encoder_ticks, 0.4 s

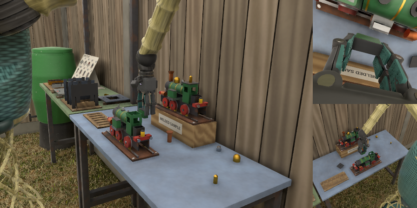R joints 117 18 34 110 -74 -40 87, 664 -78 147, 0 0 -100, 26 96 0, 49. Torso joints 793. Base. Camera -166 -903 484, 71 65 -26, 68 -73 2
3380,2252,2432,3303,1202,1596,3036,49,793,0,0,2048

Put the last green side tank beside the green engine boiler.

3383,2212,2434,3324,1193,1618,3104,39,794,0,0,2048
